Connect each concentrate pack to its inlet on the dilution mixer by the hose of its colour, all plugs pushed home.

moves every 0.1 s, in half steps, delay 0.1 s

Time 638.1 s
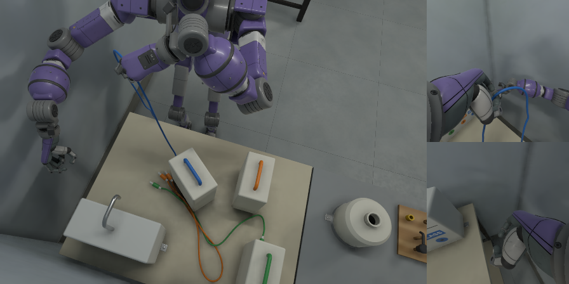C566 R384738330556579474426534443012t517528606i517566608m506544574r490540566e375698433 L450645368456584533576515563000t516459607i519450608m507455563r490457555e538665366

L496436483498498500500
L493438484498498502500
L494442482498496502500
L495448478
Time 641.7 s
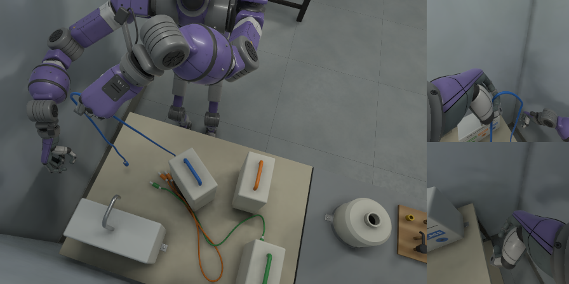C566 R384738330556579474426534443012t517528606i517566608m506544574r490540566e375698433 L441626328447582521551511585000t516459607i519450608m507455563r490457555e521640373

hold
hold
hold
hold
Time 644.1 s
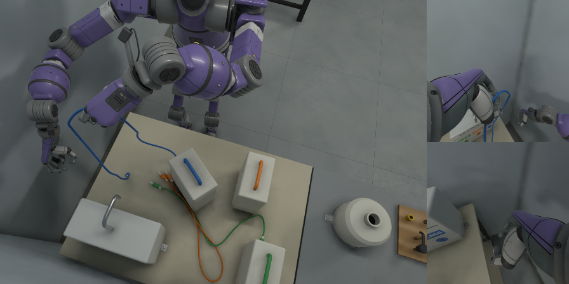C566 R384738330556579474426534443012t517528606i517566608m506544574r490540566e375697433 L437640335446580526553508585000t517459607i519450608m507455563r490457555e527654368

L498528598524508495500
L498526598524508495500
L498528600524510495500
L498528596522508495500e505524497
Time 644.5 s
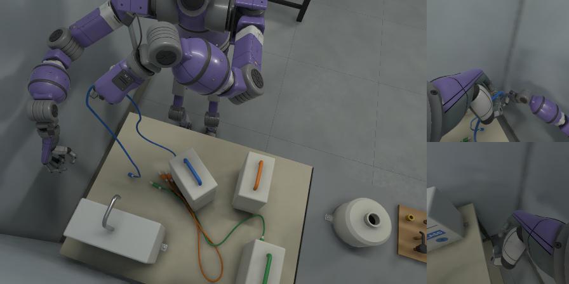C566 R384738330556579474426534443012t517528606i517566608m506544574r490540566e375697433 L437646356450576541557493582000t517459607i519450608m507455563r490457555e529660367

L501536595522506493500e505522497
L507542584521504490500e507520497
L518552574520500486500e523508497
L526562565519496482500e530510497
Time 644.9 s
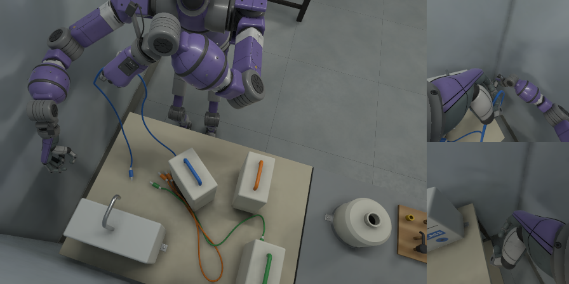C566 R384737330556579474426534443012t517528606i517566608m506544574r490540566e375697433 L439654375456573553558478579000t517459607i519450608m507455563r490457555e532664366

L533570555517494479500e530520497
L538576550516492477500
L541580546514492475500
L541582546514490475500
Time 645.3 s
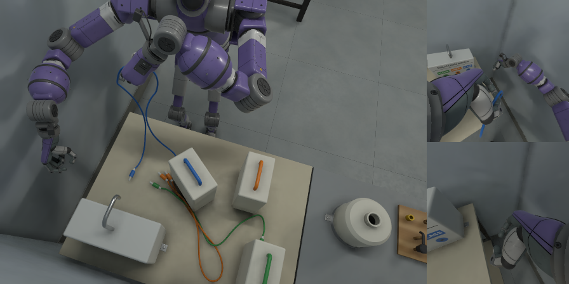C566 R384738330556579474426534443012t517528606i517566608m506544574r490540566e375698433 L447670386464573559548461578000t517459607i519450608m507455563r490457555e537669366

L541582546514490475500
L541582546514490475500
L541580546514492476500
L541582546514492476500
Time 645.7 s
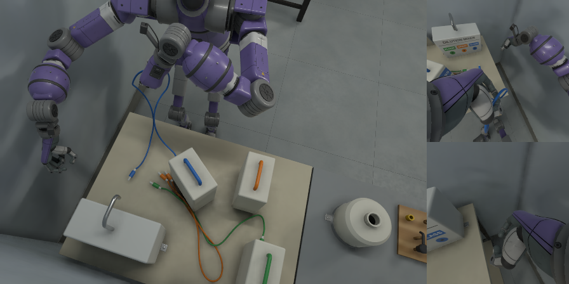C566 R384738330556579474426534443012t517528606i517566608m506544574r490540566e375698433 L456687396472572564534445577000t517459607i519450608m507455563r490457555e541676366

L543578537514492476500
L545576529511494478500
L547572517510496482500
L548568505509498486500
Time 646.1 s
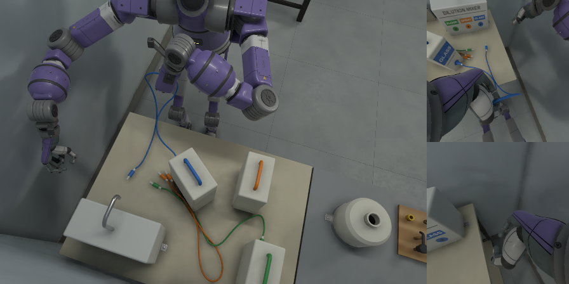C566 R384738330556579474426534443012t517528606i517566608m506544574r490540566e375698433 L465703403479570568521435573000t517459607i519450608m507455563r490457555e546684367

L552570498509500488500
L553566492509500490500
L552566489509500490500
L554566490509500490500
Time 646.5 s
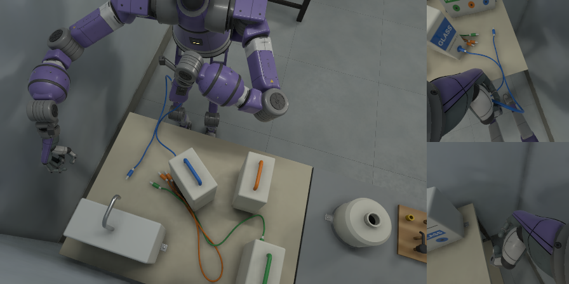C566 R384738330556579474426534443012t517528606i517566608m506544574r490540566e375698433 L476717402484567573516429568000t517459607i519450608m507455563r490457555e558692371

L554568490509502488500
L554566490507502489500
L551564491507500489500e549514528
L551566491509500490500
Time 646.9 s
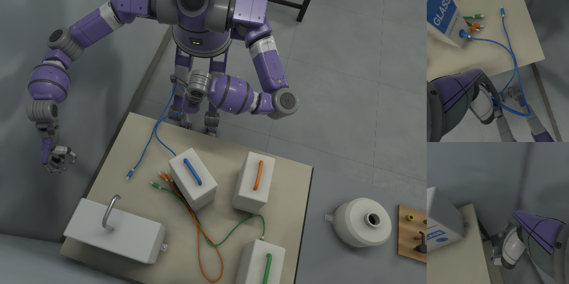C566 R384738330556579474426534443012t517528606i517566608m506544574r490540566e375698433 L488731400490563577510424564000t517459607i519450608m507455563r490457555e569697377

L554566490509500490500
L552566489509500490500
L547558490507500489500
L541550493506500491500
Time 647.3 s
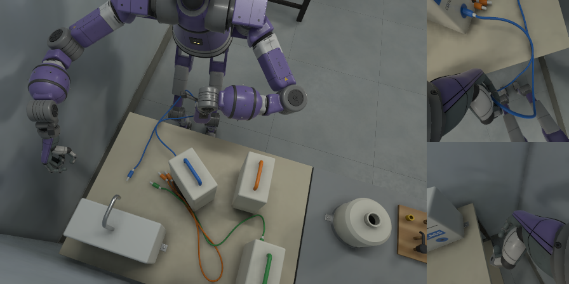C566 R384738330556579474426534443012t517528606i517566608m506544574r490540566e375698433 L498744398495558581505419559000t517459607i519450608m507455563r490457555e577701383

L530536495503500495500
L519526496
L509512498500502498500
hold
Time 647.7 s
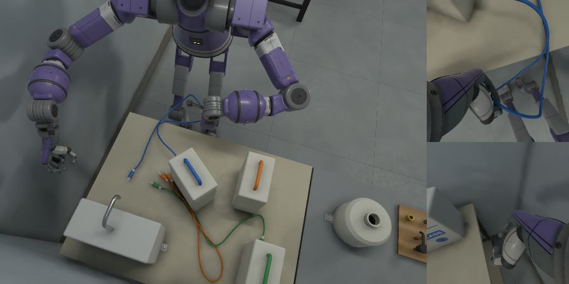C566 R384738330556579474426534443012t517528606i517566608m506544574r490540566e375698433 L503750397496557582503418557000t517459607i519450608m507455563r490457555e580702386

hold
hold
hold
R510498502500504500500
R521494505502510502500
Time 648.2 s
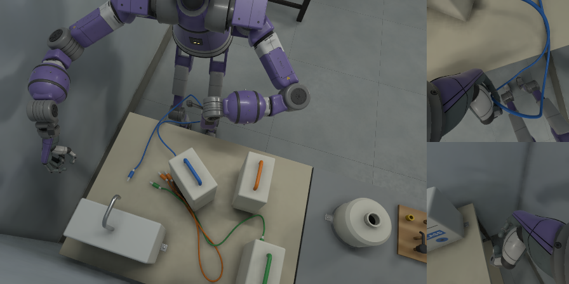C566 R384738330556579474425534443012t517528606i517566608m506544574r490540566e375698433 L503750397497557582503418557000t517459607i519450608m507455563r490457555e580702386

R539490511503516505500
R552488514505524505500
R568492518506530508500
R578494518506534510500
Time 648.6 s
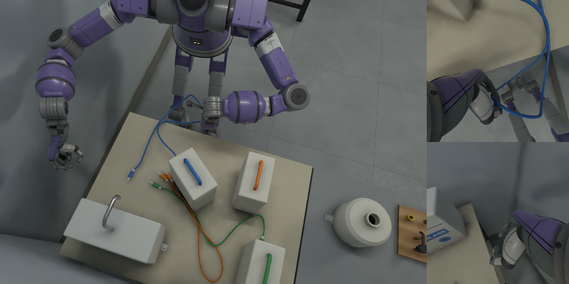C566 R393736332549581469417533455012t517528606i517566608m506544574r490540566e376699433 L503750397497557582503418557000t517459607i519450608m507455563r490457555e580702386

R584498519506536510500
R586504520506538508500
R584510519508538508500
R584514519508538510500e553528438
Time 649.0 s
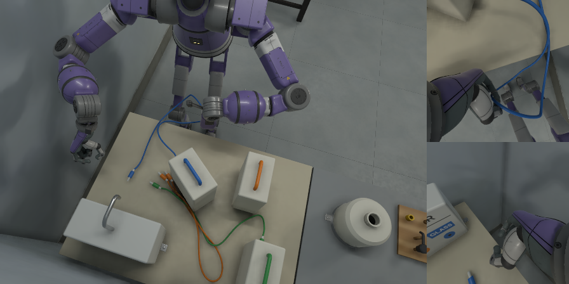C566 R409736336535585461406529479012t517528606i517566608m506544574r490540566e383704424 L503750397497557582503418557000t517459607i519450608m507455563r490457555e580702386

R584520519508538510500
R578526516506536510500
R567536511506530508500
R557542509507526506500e555516459
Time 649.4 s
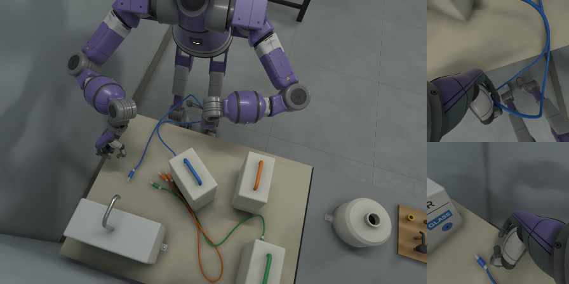C566 R425740340518589458403522506012t517528606i517566608m506544574r490540566e396711413 L503750397497557582503418557000t517459607i519450608m507455563r490457555e580702386

R540542505505520505500e535504471
R527538500501512504500
R513530497
R505524497502502498500
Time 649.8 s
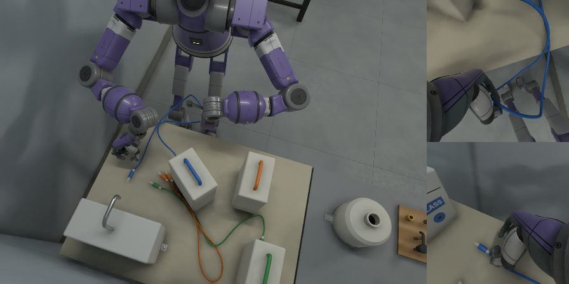C566 R433749340510590458404519518012t517528606i517566608m506544574r490540566e403713409 L503750397497557582503418557000t517459607i519450608m507455563r490457555e580702386

hold
R500504500500500500500
hold
R500500500
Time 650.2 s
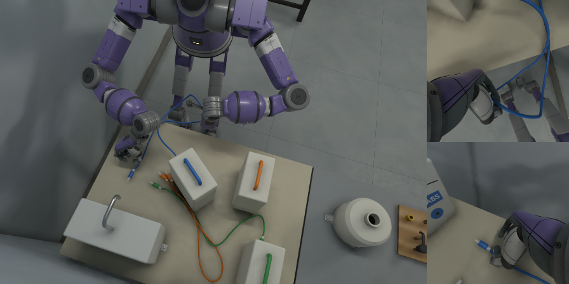C566 R433751340510591459404519519012t517528606i517566608m506544574r490540566e403714409 L503750397497557582503418557000t517459607i519450608m507455563r490457555e580702386

hold
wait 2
R502498498
hold
hold
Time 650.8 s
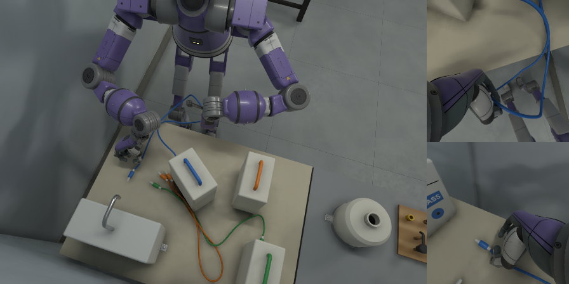C566 R433751340510591459404519519012t517528606i517566608m506544574r490540566e403713408 L503750397497557582503418557000t517459607i519450608m507455563r490457555e580702386

hold
R501510496
R502520490
R504534484
R504542481
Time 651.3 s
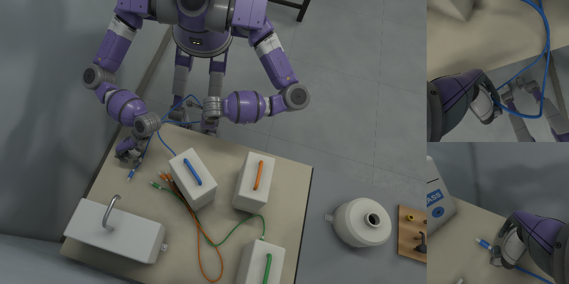C566 R433753339510591459404519519012t517528606i517566608m506544574r490540566e405715408 L503750397497557582503418557000t517459607i519450608m507455563r490457555e580702386

R504544482
R503538486
R502528492
R501518496500498500500e500498500
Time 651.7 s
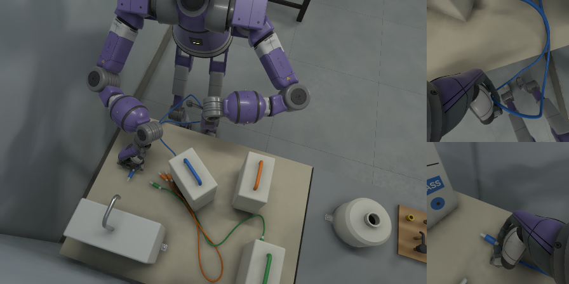C566 R434762335510591459404519519012t517528606i517566608m506544574r490540566e408717408 L503750397497557582503418557000t517459607i519450608m507455563r490457555e580702386

hold
hold
hold
Rt500505500i500496500 L500500500
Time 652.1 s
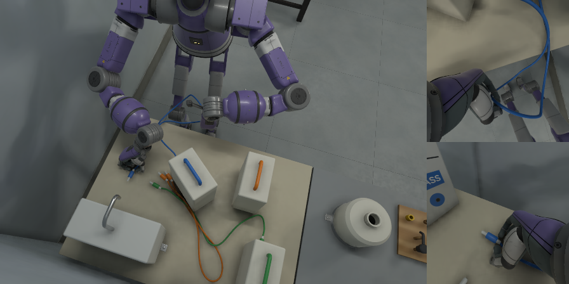C566 R434763335510591459403519518012t517528606i518565607m506544574r490540566e408716408 L503750398497557582503418557000t517459607i519450608m507455563r490457555e580702386

hold
hold
Rt500502500i500496500
Rt500502500i500496500
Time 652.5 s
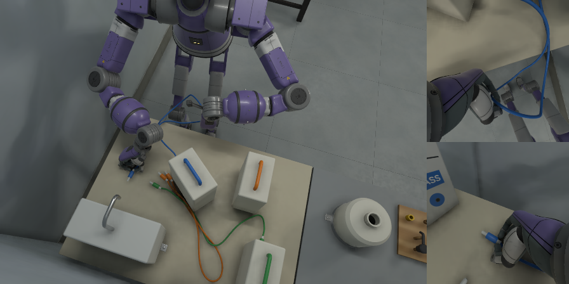C566 R434763335510591459403519518005t517533606i518562607m506544574r490540566e408716408 L503750398497557582503418557000t517459607i519450608m507455563r490457555e580702386

Ri500496500
Rt500502500i500496500
Rt500503500i500496500
Ri500496500
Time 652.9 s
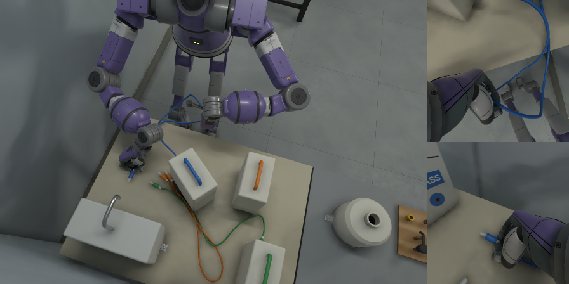C566 R434763335510591459403519518001t517535606i518557608m506544574r490540566e408716408 L503750398497557582503418557000t517459607i519450608m507455563r490457555e580702386

Rt500501500i500498500
Rt501502498i501497498m500500499
Rt501507496i501493496m500500497r500500497
Rt501510494i502490494
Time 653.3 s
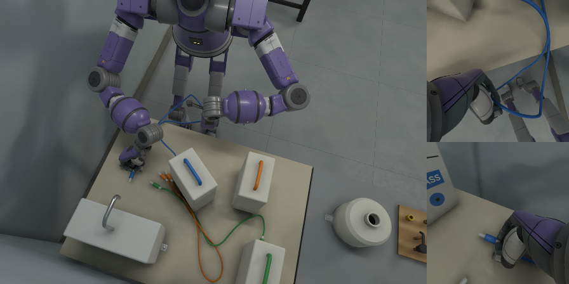C566 R434763335510591459404519518000t518536606i519556607m506544573r490540565e408716408 L503750398497557582503418557000t517459607i519450608m507455563r490457555e580702386

Rt500506497i501494497m500500497r500500497
Rt501505498i501495498m500500497r500500497
Rt501503499i501497499m500500497
Ri501496499m500500497r500500497
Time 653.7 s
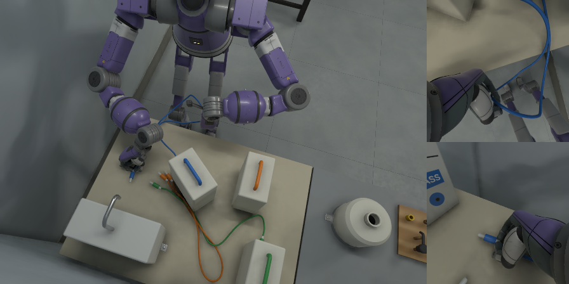C566 R434763335510591459404519518000t518537606i519555607m506544569r490540561e408716408 L503750398497557582503418557000t517459607i519450608m507455563r490457555e580702386

R500496500498500500500t500504498m500500497r500501497
R500488500494502501500m500500497
R500480502489502502500
R501476504485502503500m500500497r500501498
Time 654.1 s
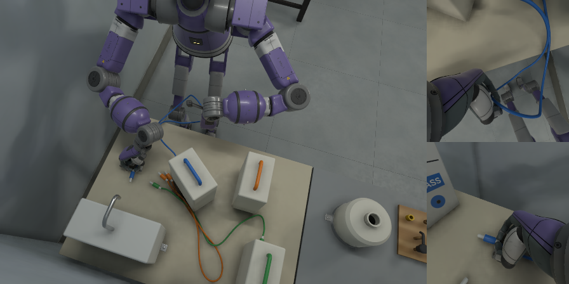C566 R434761335509589455404519518000t517536606i519555608m506544566r490541558e407716408 L503750398497557582503418557000t517459607i519450608m507455563r490457555e580702386

R501474504483504502500
R502476502483504502500
R502482502485504503500m500501499r500501499
R502490502491502502500
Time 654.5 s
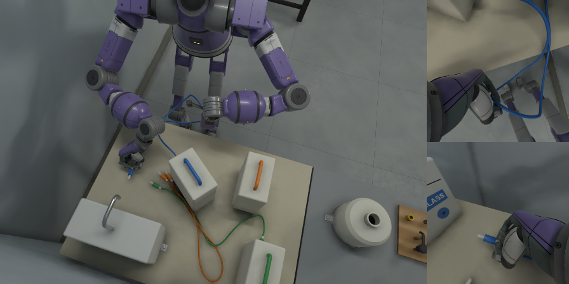C566 R434756335506583445404520519000t517536606i519555608m506544563r490542557e405717410 L503750398497557582503418557000t517459607i519450608m507455563r490457555e580702386

hold
hold
hold
R498498498499500496500t501507496i501493496 Lt502495498i501504498m500500501r500500501
R497496493498500489500t501510495i501491495 Lt500508506i498490506m499501505r500501505
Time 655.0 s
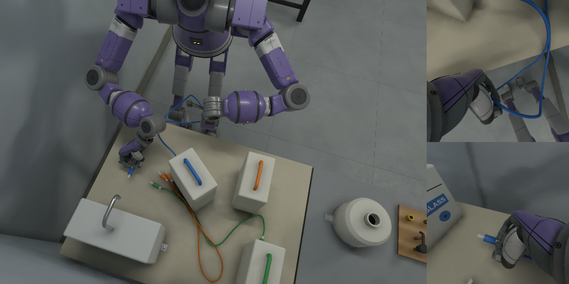C566 R434755335507582444404520519000t517536606i519555608m506545563r490543556e405717410 L503750398497557582503418557000t517459607i519450608m507455563r490457556e580702386

R492492488498500483500 Lt498525511i496471511m499501506r500503507
R489490483497500477500i502491495 Lt497529510i496468509m500502508r500501506
R487490476498500471500e477490509 Lt496531506i497467505m500500507r500501506
R486490472498498465500e475488511 Lt497524501i498477501
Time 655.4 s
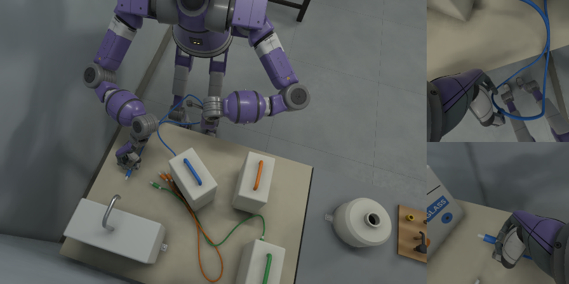C566 R433754332520580443408536518000t517537606i521554608m506545563r490543556e402716412 L503750398497557582503418557035t514487618i515418619m506457571r490459563e580702386

R482490469496500462500t501511494i500489494 Lt498513500i499491501m500499503
R482496469496500462500 Lt500500501i500503500
R482500469496500462500t502514492i500488492 L498496498496502499500t501493501
R483502467496500462500t503516491i500486491 L497492493494506499500i501505500
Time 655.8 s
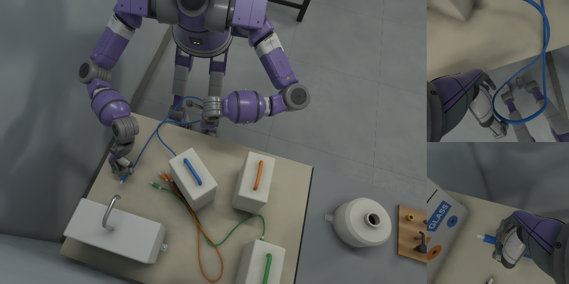C566 R431752325540570441422560517000t517537606i521554608m506545563r490543556e398715415 L503749397497558581503419558047t512496619i515411619m506456574r490460566e580702386

R483504467498500465500t503518489i501484489 L496484489488512499500t502497499
R485506468499500469500t504520487i503482487 L495478485484516500500t501499499
R485506466502500474500t504522486i504480485 L494472480478522499500
R487504466507500479500 L495470476476524499500t501500500
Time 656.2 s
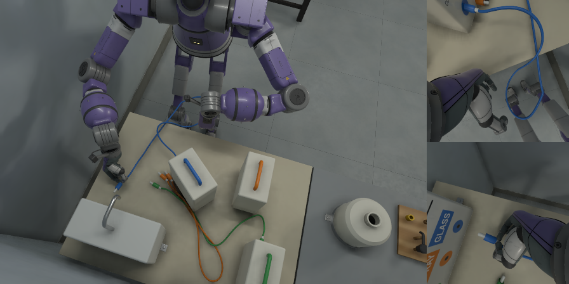C566 R428753318555559441437576517000t516538606i519554608m506545563r490543556e399715414 L502746394506567574509426566043t514493619i515413620m506456574r490460566e577699382

R489500469509500488500t504520487i504482486 L493468478476526499500
R490498473510500494500t504518489i504483488m500500499r500500499 L493468476474526498500
R495496478507500497500t503514492i502487491m500501498r500501499 L494470480476524499500
R495496487504500499500t503510495i502489494m500501499 L496476483480520499500
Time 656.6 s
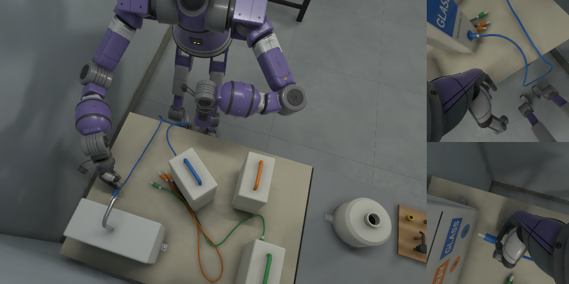C566 R426753313559558444443579522000t516538606i519554608m506545562r490543555e402712408 L502740389519579559521439576043t515493619i515413620m506456574r490460566e573695378

R497500493t503511494 L496482489486514499500
Rm500500501 L497488493492508500500
L499494496496504499500
L500498498
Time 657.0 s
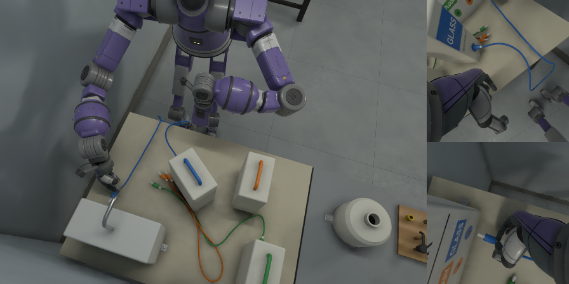C566 R426753312559559445443579522000t517537607i521554609m506546562r490544555e403711407 L501737386523583551527444579043t515493619i515413620m506456574r490460566e572693377

hold
hold
hold
hold
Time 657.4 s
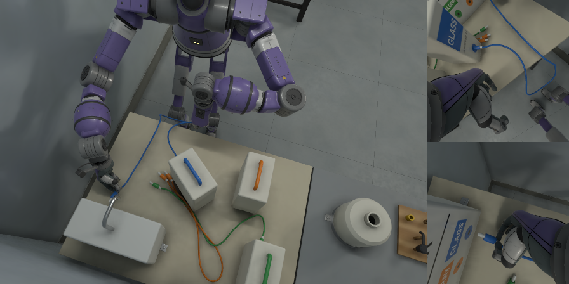C566 R426753312559559445443579522000t517537607i521554609m506546562r490544555e403711407 L501737386524583551527444579043t515493619i515413620m506456574r490460566e572693377

hold
hold
hold
hold
